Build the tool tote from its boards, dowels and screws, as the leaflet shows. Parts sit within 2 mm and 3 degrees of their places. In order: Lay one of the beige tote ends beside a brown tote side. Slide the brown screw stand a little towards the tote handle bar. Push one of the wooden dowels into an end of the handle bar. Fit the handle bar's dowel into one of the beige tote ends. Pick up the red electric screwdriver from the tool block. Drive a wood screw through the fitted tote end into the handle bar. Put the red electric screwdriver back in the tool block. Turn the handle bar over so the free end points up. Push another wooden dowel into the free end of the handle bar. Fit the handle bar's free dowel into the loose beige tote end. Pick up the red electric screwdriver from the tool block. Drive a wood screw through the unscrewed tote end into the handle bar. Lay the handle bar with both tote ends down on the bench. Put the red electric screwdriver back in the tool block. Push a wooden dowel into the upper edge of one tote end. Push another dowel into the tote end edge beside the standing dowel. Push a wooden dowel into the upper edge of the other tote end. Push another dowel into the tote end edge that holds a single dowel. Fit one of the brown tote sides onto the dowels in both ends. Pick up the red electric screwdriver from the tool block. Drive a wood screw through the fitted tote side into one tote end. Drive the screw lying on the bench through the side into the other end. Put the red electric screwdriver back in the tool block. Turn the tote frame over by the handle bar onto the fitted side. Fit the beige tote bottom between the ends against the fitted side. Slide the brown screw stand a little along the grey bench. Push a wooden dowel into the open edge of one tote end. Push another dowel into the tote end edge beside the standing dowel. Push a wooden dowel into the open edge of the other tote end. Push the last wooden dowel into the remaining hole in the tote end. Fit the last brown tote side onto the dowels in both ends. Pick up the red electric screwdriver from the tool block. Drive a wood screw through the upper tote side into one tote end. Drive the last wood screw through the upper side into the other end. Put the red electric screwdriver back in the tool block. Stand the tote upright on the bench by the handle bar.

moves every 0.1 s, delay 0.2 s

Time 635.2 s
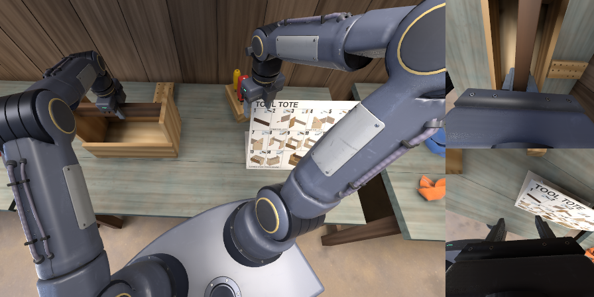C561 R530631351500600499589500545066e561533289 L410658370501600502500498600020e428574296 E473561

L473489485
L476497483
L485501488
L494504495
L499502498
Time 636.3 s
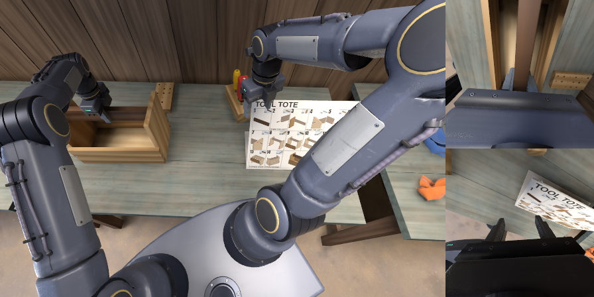C561 R530631351500600499589500545066e561533290 L398659365500600500500500600020e422574295 E473561

hold
hold
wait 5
L500499498500500500525
hold
hold
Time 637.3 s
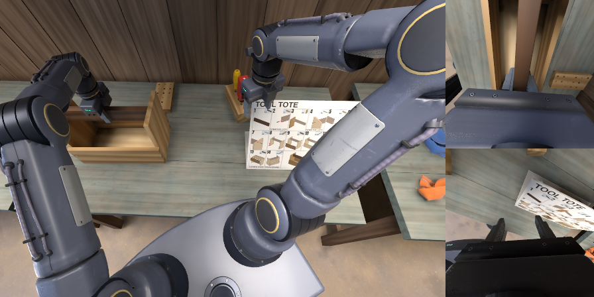C561 R530631351500600499589500545066e561533290 L398659365500600501500499600020e422574294 E473561

hold
hold
hold
hold
hold
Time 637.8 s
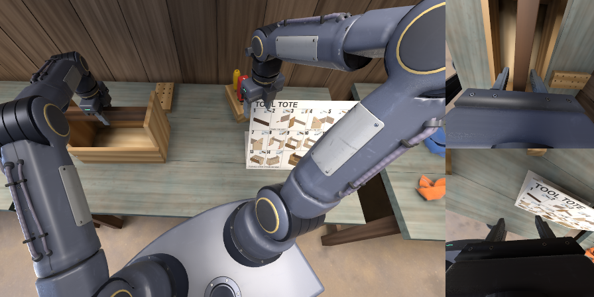C561 R530631351500600499589500545066e561533290 L398659365500600501500499600045e422574295 E473561

hold
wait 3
L500499498
L500499498499500500500
hold
hold
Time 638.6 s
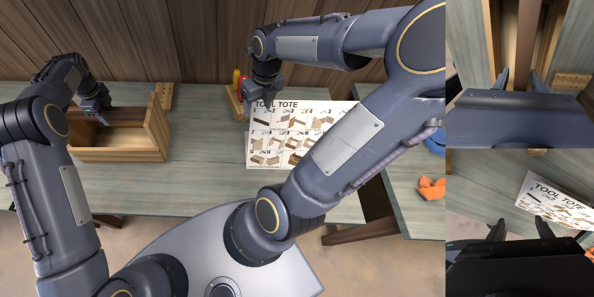C561 R530631351500600499589500545066e561533290 L398659365500600500500500600045e422574295 E473561

L500490498
L501479498
L501470499
L500467498
L498467494500502500500
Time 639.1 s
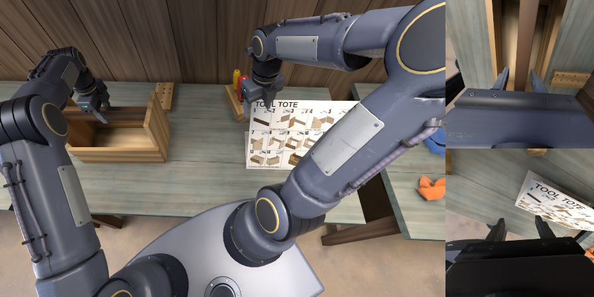C561 R530631351500600499589500545066e561533290 L398652365500600499500501600045e422572294 E473561

L497469488500506500506
L496475477500511500500
L495480466500515500512
L493482452500519500500
L491484443500522500517
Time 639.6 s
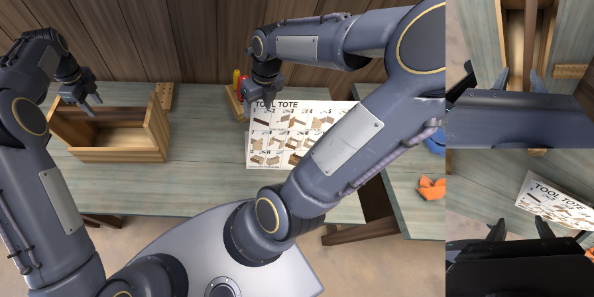C561 R530631351500600499589500545066e561533290 L396638356500600500514500599045e421559284 E473561

L489487437500522500500
L489491437500520500504
L491495445500518500500
L493498455499516500503
L493500459499514500500
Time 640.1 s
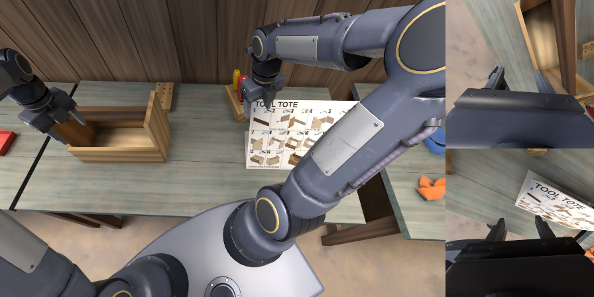C561 R530631351500600499589500545066e561533291 L391632326500600501550499587066e417541259 E473561

L493502458499514500500
L491505449500517500500
L490508442500521500500
L491512443500521500500
L493515450499520500500
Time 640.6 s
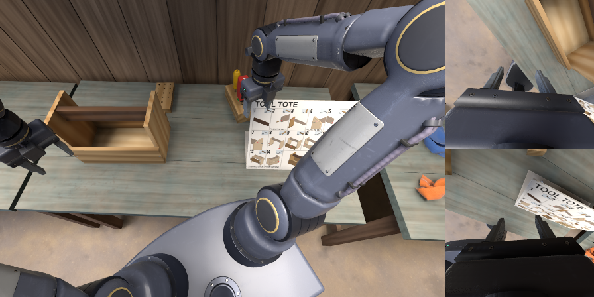C561 R530631351500600499589500545066e561533291 L387635301500600501574500567069e415536239 E473561

L495514463499516500500
L496510477499512500500
L498505489
hold
L501500498500500500500
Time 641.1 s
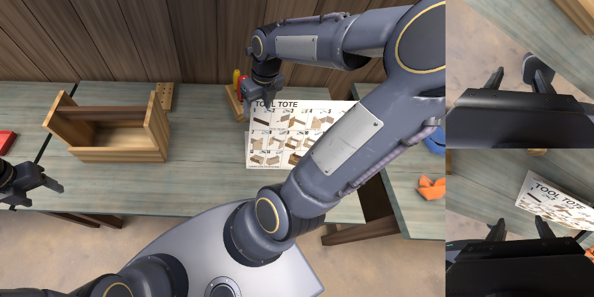C561 R530631351500600499589500545066e561533291 L384641285500600500589500546069e415535230 E473561

hold
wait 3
L500499500
hold
L501499500
hold
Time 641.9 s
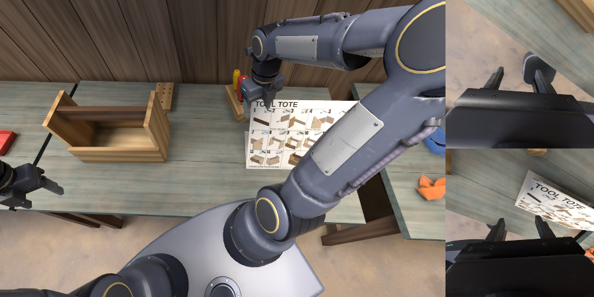C561 R530631351500600499589500545066e561533291 L384641285500600500589500546069e415535230 E473561

hold
hold
hold
hold
hold
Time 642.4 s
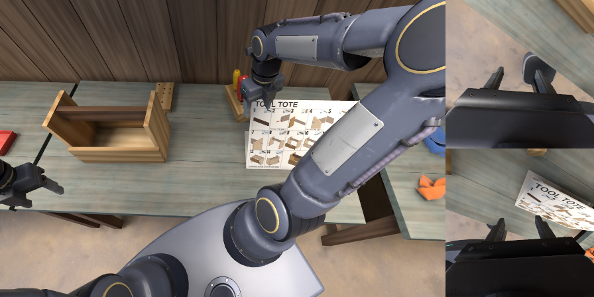C561 R530631351500600499589500545066e561533291 L384641285500600500589500546069e415535230 E473561

hold
hold
hold
hold
hold
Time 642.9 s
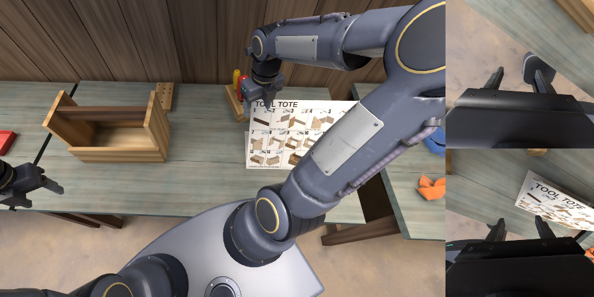C561 R530631351500600499589500545066e561533291 L384641285500600500589500546069e415535230 E473561

done
